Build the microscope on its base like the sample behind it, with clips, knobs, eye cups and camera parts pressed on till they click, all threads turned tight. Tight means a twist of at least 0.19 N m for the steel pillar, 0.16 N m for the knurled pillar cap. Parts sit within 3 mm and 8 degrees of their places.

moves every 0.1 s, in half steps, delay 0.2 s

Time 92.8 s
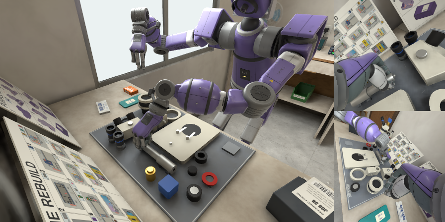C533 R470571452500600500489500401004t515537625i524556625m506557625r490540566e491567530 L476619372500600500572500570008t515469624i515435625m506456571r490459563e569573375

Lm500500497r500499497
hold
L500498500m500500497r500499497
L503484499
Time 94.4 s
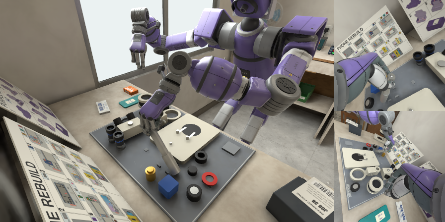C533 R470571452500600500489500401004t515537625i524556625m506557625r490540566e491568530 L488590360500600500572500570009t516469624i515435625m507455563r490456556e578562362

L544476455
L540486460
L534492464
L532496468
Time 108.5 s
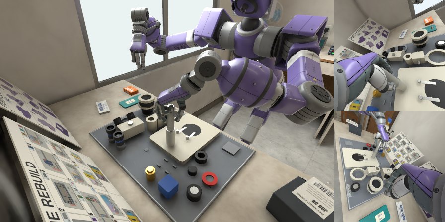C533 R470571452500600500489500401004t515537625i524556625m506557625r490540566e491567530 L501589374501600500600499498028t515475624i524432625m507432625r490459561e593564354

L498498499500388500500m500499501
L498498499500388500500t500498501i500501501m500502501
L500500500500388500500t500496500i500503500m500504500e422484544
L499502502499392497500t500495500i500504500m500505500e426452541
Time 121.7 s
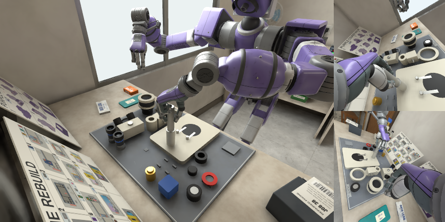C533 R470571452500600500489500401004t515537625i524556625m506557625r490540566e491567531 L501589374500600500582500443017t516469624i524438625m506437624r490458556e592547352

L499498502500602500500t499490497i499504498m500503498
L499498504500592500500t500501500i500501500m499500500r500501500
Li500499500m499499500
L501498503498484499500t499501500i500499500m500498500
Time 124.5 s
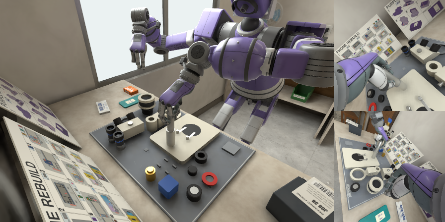C533 R470571452500600500489500401004t515537625i524556625m506557625r490540566e491567531 L501589374501600499592499540016t517468624i524437625m506436625r490459560e592537352

L498498499502590501500r500499498
L498498499501588503500
L498498499499590502500
L497498501500594500500r500499499e456544519
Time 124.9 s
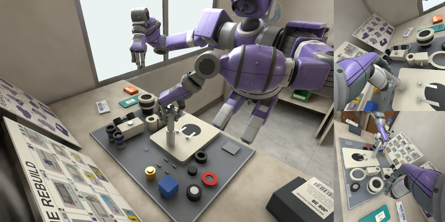C533 R470571452500600500489500401004t515537625i524556625m506557625r490540566e491567530 L501589374500600500596500473017t516469624i524438625m506437625r490458557e596542350

L497498501500596500500
L497498501500606500500t499481494i499507498m500509497
L499498502500602500500t499491497i499503499m500504498
L499498504501590498500t499500500i499500500m499500500r500501500
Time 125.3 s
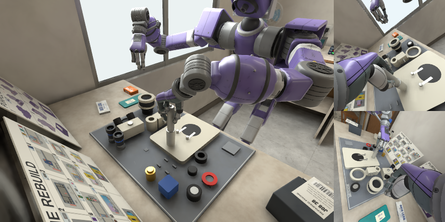C533 R470571452500600501489501401004t515537625i524556625m506557625r490540566e491567531 L501589374500600500553500415017t517469624i524437625m506437625r490457556e583549356

L499498504499540497500t500501500i500499500m500499500
L499498504499476497500t499501500i500499500m500498500e522498483
L502500501498426499500t498500499i500498500m500497500
L503500499498402499500t499501499i500496500m500496500
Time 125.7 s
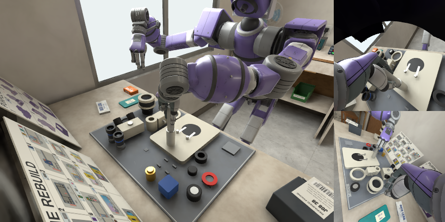C533 R470572452500600500489500401004t515537625i524556625m506557625r490540566e491567531 L501589374500600500528500404022t518473624i524436625m506436625r490458556e575548362

L502500501500398500500t500502500i500498500e583490453
L501500503502402501500
L501500503502408501500t499502500i500499500m500499500r500501504
L500500500500410500500t499501500i500498500m500499500r500501505
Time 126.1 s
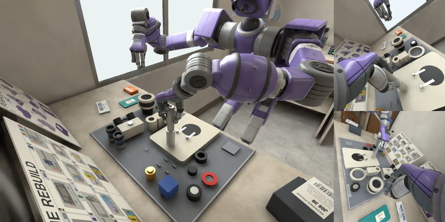C533 R470571452500600500489500401004t515537625i524556625m506557625r490540566e491567531 L501589374500600500585499447027t516474624i524433625m506432625r490458556e593547352

L500500500500410500500r500500506e508482497
L499500502500406500500r500501506e492514503
L500500500500396500500
L498498499499390502500
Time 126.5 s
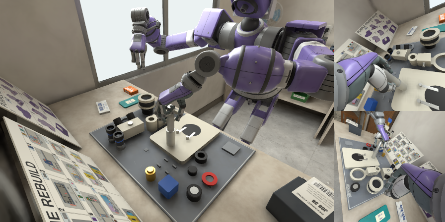C533 R470571452500600500489500401004t515537625i524556625m506557625r490540566e491567531 L501589374501600500599499513029t515475624i524431625m506431625r490459563e595545351

L498500499499390502500m500501500r500500501
L498500499500388500500t500496500i500503500m500505500
L500500500501390498500e411488555
L499500502499396497500m500505500e421466557
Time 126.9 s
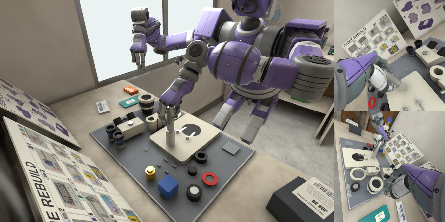C533 R470571452500600501489500401004t515537625i524556625m506557625r490540566e491567531 L501589374499600501558500581027t515475624i524432625m506433625r490460566e582545357

L500500500499410497500t500497500i500503500e435448556
L502498501499440497500t500499501i500501501m500501500e458458541
L502498501498476499500t500493498i499502499m500504498r500500499
Lt501486496i499505499m500507497r500500497
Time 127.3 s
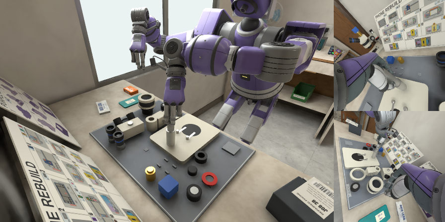C533 R470571452500600500489500401004t515537625i524556625m506557625r490540566e491567531 L501589374500600500498500600021t515472624i524435625m506436626r490460566e569537368

Lt501487496i499505498
Lt501486496i499506498m500508497r500500497
L500500500501524498500m500509497r500500497
L500500500501556498500t501486496e539486468
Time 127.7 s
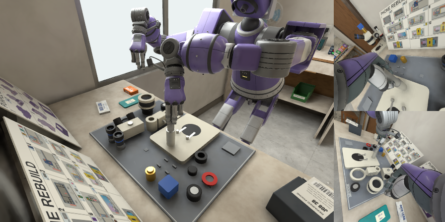C533 R470571452500600500489500401004t515537625i524556625m506557625r490540566e491567531 L501589374500600500496500600018t515469624i523436625m506437625r490460563e568537368

L500500500502582501500t501485496i499506499r500499497
L500500500502602501500t500485495r500499497
L500500500500610500500t500484495i500507499e584504445
L499500502500610500500t500482494i499508498m499510496r500499498
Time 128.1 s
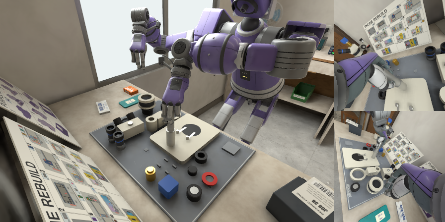C533 R470571452500600500489500401004t515537625i524556625m506557625r490540566e491567531 L501589374500600500551500586018t516469624i523436625m506437625r490459559e580535359

L499500502502606501500r500499498e570510465
L499500502502602501500t500483494
L500500500502594501500t500484495i500507498m500509497r500499499e531506487
L499500502502592501500
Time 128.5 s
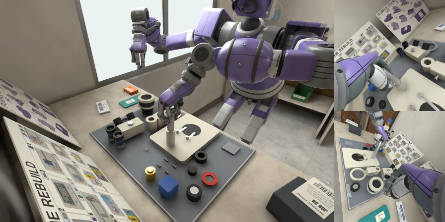C533 R470571452500600500489500401004t515537625i524556625m506557625r490540566e491567531 L501589374501600500597499525017t516469624i523437625m505437625r490458556e595537351

L499500502499588502500t500485495
L497498501499588502500i499505498m501508496
L497498501500590500500t499487496m501507497e459558516
L499500502500594500500t499487496i499503498
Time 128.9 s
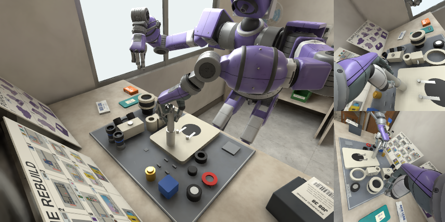C533 R470571452500600500489500401004t515537625i524556625m506557625r490540566e491567531 L501589374500600500591500459017t516470624i524437625m505438625r490457556e595542351

L499500502500604500500t499485496i499504499
L499498502498604499500t499492498i499503500m500504499
L499498502499594497500t500499500i500501500m500501500
L500498504501556498500t500501500i500500499m500499500
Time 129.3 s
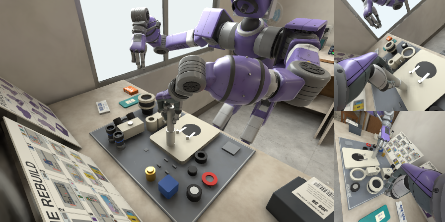C533 R470571452500600501489501401004t515537625i524556625m506557625r490540566e491567531 L501589374499600500540500408018t517470624i524436625m506438625r490457556e579549359

L501500503499488497500t499502500i500499500m500498500
L502500501496434499500t498501499i500497500m500497500e567506449
L503500499498404499500t499501499i500496500m500497499
L502500501500396500500t500502500m500497500e592492448
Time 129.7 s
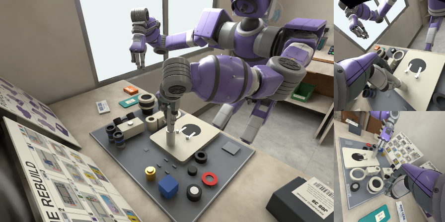C533 R470572452500600500489500401004t515537625i524556625m506557625r490540566e491567531 L501589374500600500540500408023t516473624i524435625m506436625r490457556e579549359

L502500501500400500500t500502500i500498500m500496500r500501502
L502500501500406500500t499502500r500502506
L500500500502410501500t499501500i500499501r500503507
L500500500501412503500i500498501m500499500r500502506
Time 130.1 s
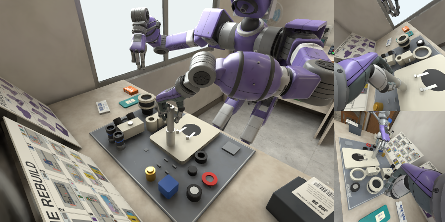C533 R470571452500600500489500401004t515537625i524556625m506557625r490540566e491567531 L501589374501600499592499460028t516475624i524432625m506432625r490458558e595546351

L499500502500406500500r500500504e495506502
L499500502500398500500r500500503
L498500499500390500500
L498498499500390500500
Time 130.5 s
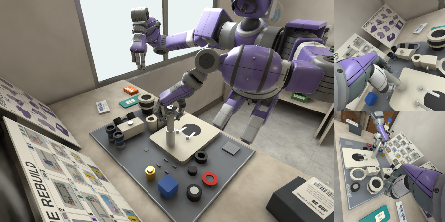C533 R470571452500600500489500401004t515537625i524556625m506557625r490540566e491567531 L501589374501600500596499530030t515476624i524431625m506431625r490460565e594545351

L498500499498388499500t500496500i500505500m500505500
L500500500498386499500e415496552
L502502501499394497500t500496500i500506500m500505500e422476555
L502500501499410497500t500497500m500503500e436452554
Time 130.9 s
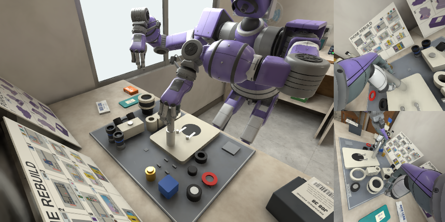C533 R470571452500600501489501401004t515537625i524556625m506557625r490540566e491567531 L501589374499600501543500590024t515473624i524434626m506434625r490460566e578544359

Lt500499500i500501500m500501500e464448535
L500498500498518499500t501492498i499504498m500504498r500499499
L500500500500570500500t501484495i498508497m500508496r500500497
L502500501503596499500t501481494i498510497m500509496
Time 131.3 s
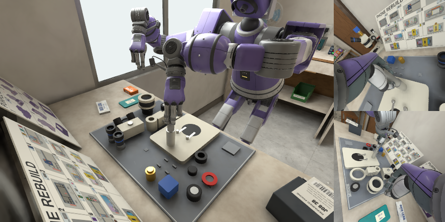C533 R470571452500600500489500401004t515537625i524556625m506557625r490540566e491567531 L501589374500600500513500599020t516471624i524437625m506436625r490460566e572535365

L500500500500608500500r500500497
L500500500500614500500i499510497m500509497r500500497
L502498501500610500500t500482494
L500500500502606501500r500499497e563514471
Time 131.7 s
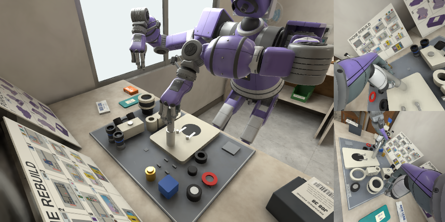C533 R470571452500600500489500401004t515537625i524556625m506557625r490540566e491567531 L501589374501600500578500562017t516469624i524438625m506437625r490460562e588537354

L500500500502602501500
L500500500502594501500t500483494r500499497
L500500500502590501500
L498498499500592500500t500484495i498508498m499508497r500499498
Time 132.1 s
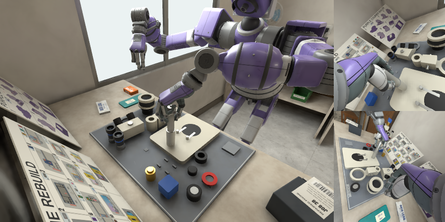C533 R470571452500600500489500401004t515537625i524556625m506557625r490540566e491567531 L501589374501600500600499492017t516469624i524438625m507437625r490459558e597541350

L497498501500592500500t500485495e459540516
L500498500500596500500t499485495i499507498r500499499
L500500500500602500500t499485496m500506498r500499499
L497500501500604500500t499492498i499504499m500503499
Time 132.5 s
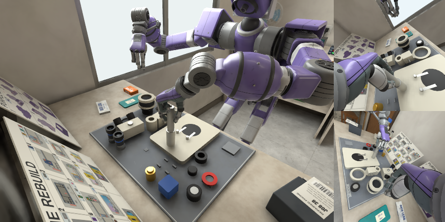C533 R470571452500600500489500401004t515537625i524556625m506557625r490540566e491567531 L501589374500600500572500430017t516470624i524438625m506438625r490458556e589549353

L499498502500594500500t500499500i499500500m500501500r500501500
L499498502500554500500t500501500i499499500m500499500r500501501
L499500502498488499500t499501500i500499500m500498500
L500500500496434499500t499501500i500498500m500497500e567508451
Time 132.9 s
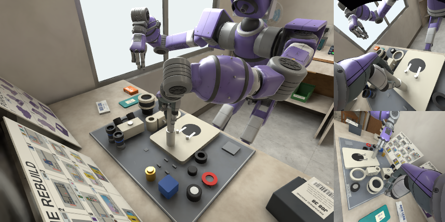C533 R470571452500600501489500401004t515537625i524556625m506557625r490540566e491567531 L501589374499600501518501402020t518472624i523437625m506438625r490458556e572548364

L503500499498404499500t499501499i500497500m500497500
L503500499500396500500t500503499i500496500m500496500
L502500501500398500500t500502500i500496500r500500501e575482463
L500500500500402500500t499501500i500497500r500501505
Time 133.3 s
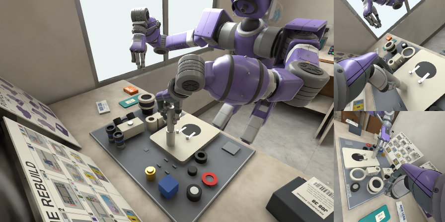C533 R470571452500600500489500401004t515537625i524556625m506557625r490540566e491567531 L501589374500600499572499430025t516474624i523434625m506434625r490458557e589550354

L500500500501406503500i500498500m500499500r500502506
L501502503502408501500t499500500m501499500r500501506e510496496
L499500502500402500500r500501504e492516503
L498500499500394500500r500500503
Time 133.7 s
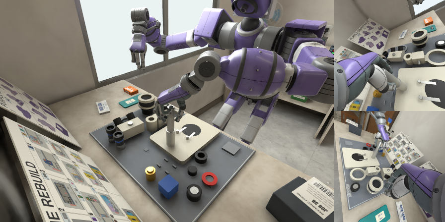C533 R470571452500600500489500401004t515537625i524556625m506557625r490540566e491567531 L501589374501600500600499494029t516475624i523431625m506431625r490460563e597545350

L498498499500392500500
L500498500500388500500i500501500m500501500
L498498499498388499500t500496500i500505500m500505500
L498500499498388499500e411488555
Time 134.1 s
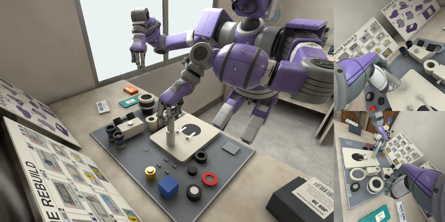C533 R470571452500600501489500401004t515537625i524556625m506557625r490540566e491567531 L501589374500600501574499568030t515476624i523431625m507431625r490460566e586546355

L502502501499398497500i500505500m500505500e425466554
L502500501499408497500t500497500e432446557
L502498501499440497500t500501500i500501500m500501500e455454543
L502498501498476499500t500493498i499504498m499504498r500500499
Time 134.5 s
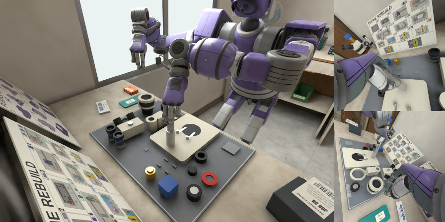C533 R470571452500600501489501401004t515537625i524556625m506557625r490540566e491567531 L501589374500600500506500600021t515472624i524436626m507436626r490460566e570540366

Lt501485495i499508497m499508496r500500497
Lt501482494i499510497m499510496
L500500500501502498500t501488497i499506498m500506498r500500497
L500498500500524500500i499507498r500500497e513478490
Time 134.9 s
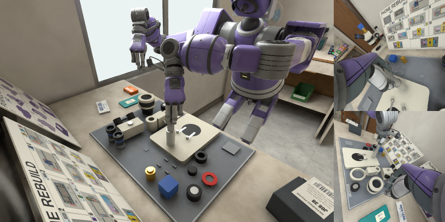C533 R470572452500600501489500401004t515537625i524556625m506557625r490540566e491567531 L501589374500600500495500600017t515470623i524437625m506437625r490460563e568538368

L500498500502556501500t501488497e538468470
L502500501502584501500r500499497
L500500500500600500500
L500500500500606500500t500487496r500499497
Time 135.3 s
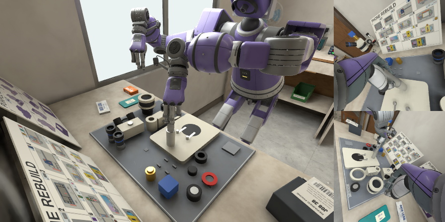C533 R470571452500600500489500401004t515537625i524556625m506557625r490540566e491567531 L501589374500600500533500594018t516470624i524437625m506437625r490459560e576534362

L500500500500610500500t500488497
L499500502500606500500t500487496i498508498m500506498r500499498
L499500502502600501500t500484495i498509497m500507497e553514476
L500500500502596501500t501482494i498510497m500509497r500499499
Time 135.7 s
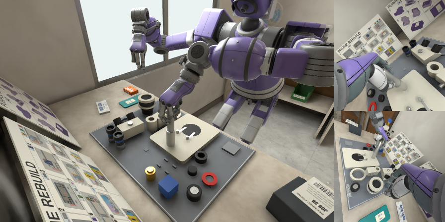C533 R470571452500600500489500401004t515537625i524556625m506557625r490540566e491567531 L501589374500600499591500542018t516470624i524437625m506437625r490458557e592537352

L500500500500592500500t501482494
L500500500500590500500
L499500502500590500500
L499498502500592500500e461552517
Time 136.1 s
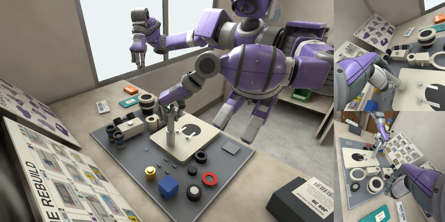C533 R470571452500600500489500401004t515537625i524556625m506557625r490540566e491567531 L501589374500600500597500474017t516470624i523438625m506438625r490457556e596542350

L500500500500598500500
L500500500500604500500t500484495i499509497m500507497
L499500502500602500500t500492498i500504499m500503499
L499500502500592500500t499500500i500501500m500501500
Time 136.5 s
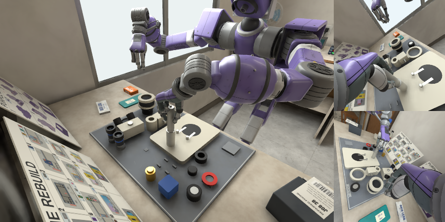C533 R470571452500600501489500401004t515537625i524556625m506557625r490540566e491567531 L501589374500600500555500416017t516470624i523438625m506438625r490457556e584550356

L501498503498550499500t500501500i500499500m500499500
L501500503496480499500t499501500i499498500m500498500
L501500498496430499500t499500500i499497500m500497500e572508449
L501500498498404499500t500501499i500497500m500497500
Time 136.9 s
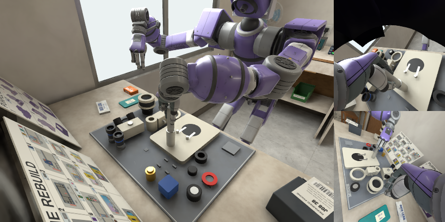C533 R470572452500600500489500401004t515537625i524556625m506557625r490540566e491567531 L501589374500600500527500404022t516474624i523437625m506437625r490457556e575549362

L502500501500396500500t500503500i500497500m500496500
L502500501502396501500t500502500i500497500m500496500r500501502e575484463
L500500500502402501500r500501505
L500500500499406502500i501498500r500501505
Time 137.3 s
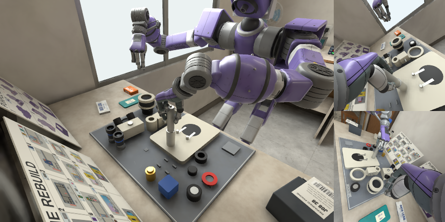C533 R470571452500600500489500401004t515537625i524556625m506557625r490540566e491567531 L501589374501600500584499446028t516475624i523433625m506432625r490457556e592549352

L501502503500408500500m500499500r500501506e510498496
L499500502502402501500t499500500r500501505e487520506
L498500499500392500500
L498496499499390502500r500501502
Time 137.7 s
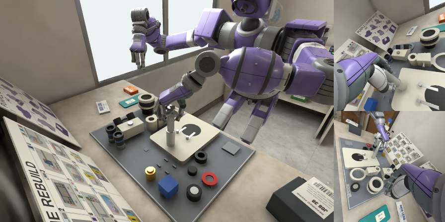C533 R470571452500600500489500401004t515537625i524556625m506557625r490540566e491567531 L501589374501600500599499515030t515475624i524431625m506431625r490459564e595547351

L500500500500390500500t500499500i500501500m500502500
L500500500498386499500t500496500i500505500m500505500e418492545
L500500500499388497500e414484554
L500500500499400497500t500496500i500505500m500505500e421464557
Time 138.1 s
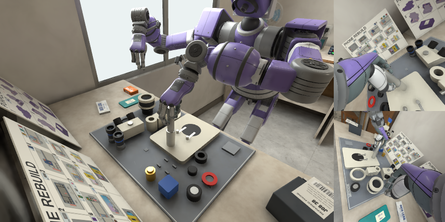C533 R470571452500600501489500401004t515537625i524556625m506557625r490540566e491567531 L501589374499600501555500583027t515474624i524432625m506433625r490460566e581547357

L500500500499416497500t500497500e438446553
L500498500498472499500m500502499e483436521
L502498501500536500500t501489497i499505498m500505497r500499498
L502500501501580498500t502482494i498508497m500509496r500500497e558480456
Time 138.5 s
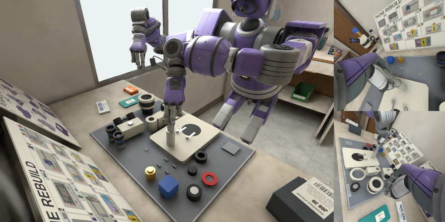C533 R470572452500600501489500401004t515537625i524556625m506557625r490540566e491567531 L501589374500600500506500600020t515471624i524436625m506435626r490460566e570536366

L500500500501600498500t502482494i498509497m500509496
L500498500500610500500t501481494i498510497m499510497r500500497
L500498500500610500500t500482494r500500497
L500498500502608501500i499510497
